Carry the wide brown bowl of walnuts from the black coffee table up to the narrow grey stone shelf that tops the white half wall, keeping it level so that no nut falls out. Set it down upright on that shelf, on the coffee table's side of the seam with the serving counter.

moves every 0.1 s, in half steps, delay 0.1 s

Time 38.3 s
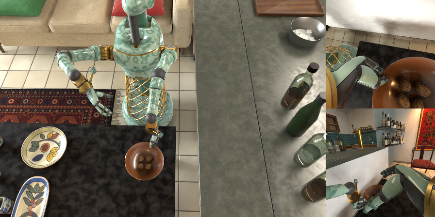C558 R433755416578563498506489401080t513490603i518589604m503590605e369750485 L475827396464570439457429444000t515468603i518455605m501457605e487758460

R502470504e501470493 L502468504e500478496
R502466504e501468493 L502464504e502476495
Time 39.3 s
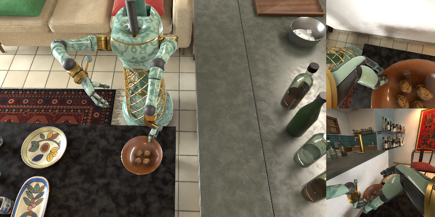C558 R433736416578563498506489401080t513490603i518589604m503590605e369731485 L475808396464570439457429444000t514468603i518455605m505455605e487739460

R502466504e503468494 L503464505e503476496
R502468504e502470492 L503468505e500478496
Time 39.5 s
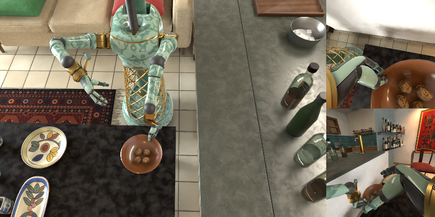C558 R432732416578563498506489401080t513490603i518589604m503590605e369727485 L475804396464570439457429444000t514468603i518455605m505455605e487736460

R505468504e502470492 L502466504e500478496
R504466503e502468492 L502464504e502476495
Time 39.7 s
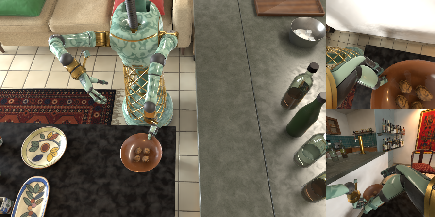C558 R432729416578563498506489401080t513490603i518589604m503590605e369724485 L475801396464570439457429444000t514468603i518455605m505455605e487732460

R502464504e502466492 L502460504i498517491e503474496
R503462505e503466494 L502460504e503474496
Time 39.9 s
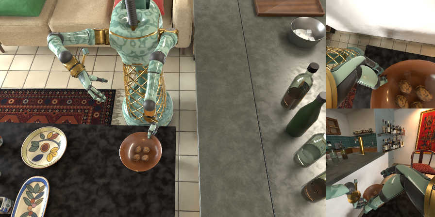C558 R433725416578563498506489401080t513490603i518589604m503590605e369720485 L475797396464570439457429444000t514468603i518455605m505455605e487728460

R503466505e503468494 L503464505e503476496
R502470504e502472492 L503468505e502478495
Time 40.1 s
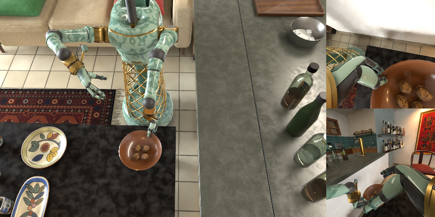C558 R433721416578563498506489401080t513490603i518589604m503590605e369716485 L475793395464570439457429444000t514468603i518455605m505455605e487724460

R502466504e502470492 L502464504e502476495
R502464504e503466494 L502462504e502474495
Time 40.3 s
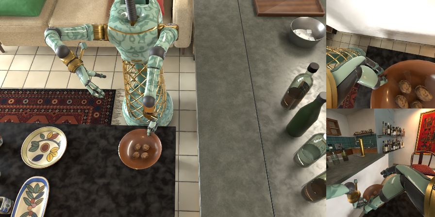C558 R433718416577563498506489401080t513490603i518589604m503590605e369712485 L475790396464570439457429444000t514468603i518455605m505455605e487721460

R502466504e503466494 L503462505e502474495
R503464505e502468492 L503462505e502476495
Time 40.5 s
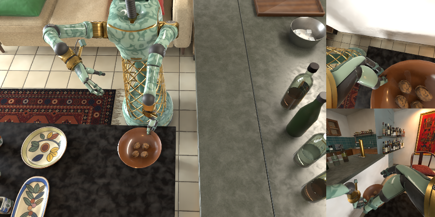C558 R432714416578563498506489401080t513490603i518589604m503590605e369708485 L475786396464570439457429444000t514468603i518455605m505455605e487717460

R503464505e502468492 L502464504e502476495
R504470503e502466492 L500466504m499514492e502478495
